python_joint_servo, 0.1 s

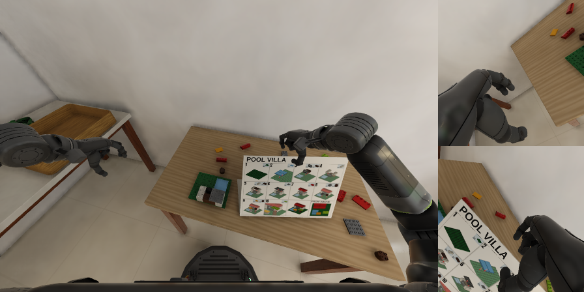R joints 32 53 -19 128 53 -90 29, 417 -252 310, 0 0 -100, 97 26 0, 34, tips 15 13 111, 15 81 112, 6 44 74, -10 40 66, -21 39 60. L joints 6 107 -18 126 81 -36 26, 379 367 312, -1 0 -100, -97 26 1, 68, tips 15 -5 124, 24 -89 126, 6 -88 125, -10 -40 66, -21 -39 60. Torso joints 375. Base. Head 0 47. Camera 79 -2 726, 68 0 -74, 0 -100 0
right.servo_j([0.552, 0.921, -0.339, 2.241, 0.931, -1.574, 0.511])
right.gripper.move(0.034)
right.move_thumb(0.015, 0.013, 0.111)
right.move_index(0.015, 0.081, 0.112)
right.move_middle(0.006, 0.044, 0.074)
right.move_ring(-0.010, 0.040, 0.066)
right.move_little(-0.021, 0.039, 0.060)
left.servo_j([0.109, 1.864, -0.322, 2.191, 1.414, -0.627, 0.453])
left.gripper.move(0.068)
left.move_thumb(0.015, -0.005, 0.124)
left.move_index(0.024, -0.089, 0.126)
left.move_middle(0.006, -0.088, 0.125)
left.move_ring(-0.010, -0.040, 0.066)
left.move_little(-0.021, -0.039, 0.060)
torso.move(0.375)
base.move(0.000, 0.000, 0.000)
head.move(0.000, 0.820)

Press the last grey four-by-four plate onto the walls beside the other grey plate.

right.servo_j([0.546, 0.929, -0.332, 2.258, 0.933, -1.575, 0.520])
right.move_thumb(0.015, 0.012, 0.111)
left.servo_j([0.133, 1.883, -0.355, 2.203, 1.415, -0.607, 0.458])
left.move_index(0.024, -0.090, 0.125)
left.move_little(-0.022, -0.039, 0.059)
base.move(-0.028, 0.009, -0.004)
